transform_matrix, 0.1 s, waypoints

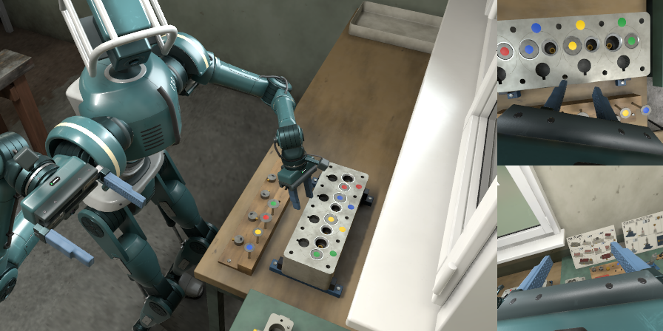R 344 -451 588, 96 -5 -27, -6 -100 -2, 110. L 500 95 151, 32 -10 -94, -31 -95 0, 49. Base. Camera 688 -745 1142, -28 64 -71, 91 42 2
right matrix: 0.272 -0.059 0.960 0.344 -0.036 -0.998 -0.052 -0.451 0.962 -0.021 -0.274 0.588; gripper: 0.110
left matrix: 0.895 -0.313 0.319 0.500 -0.295 -0.950 -0.104 0.095 0.335 -0.001 -0.942 0.151; gripper: 0.049
base: 0.000 0.000 0.000

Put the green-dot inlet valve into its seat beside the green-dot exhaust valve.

right matrix: 0.273 -0.060 0.960 0.344 -0.036 -0.998 -0.052 -0.451 0.961 -0.021 -0.274 0.588
left matrix: 0.895 -0.318 0.313 0.430 -0.300 -0.948 -0.105 0.093 0.330 0.000 -0.944 0.143
base: 0.000 0.000 0.001
